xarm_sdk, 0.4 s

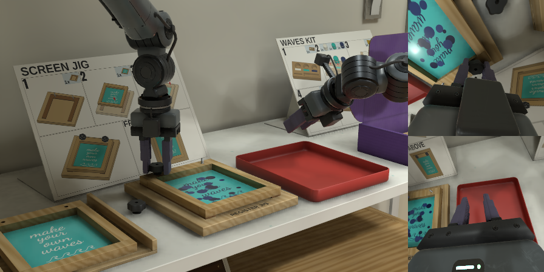R 458 -133 123, 78 13 -62, 17 -99 0, 34. L 517 184 56, 0 0 -100, 60 80 0, 34. Base. Camera -548 622 450, 85 -44 -27, -46 -89 -1
right.set_servo_cartesian([458.3, -133.3, 123.4, 179.8, -52.0, 9.7])
right.set_gripper_position(310)
left.set_servo_cartesian([517.4, 184.1, 55.7, 180.0, -0.1, 143.4])
left.set_gripper_position(304)
base.move(0.0, 0.0, 0.0)

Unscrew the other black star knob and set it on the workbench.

right.set_servo_cartesian([458.4, -133.5, 123.6, 179.7, -52.0, 9.7])
left.set_servo_cartesian([518.2, 183.5, 55.7, 180.2, 0.2, 196.7])
left.set_gripper_position(6)
base.move(-0.1, -0.1, 0.0)
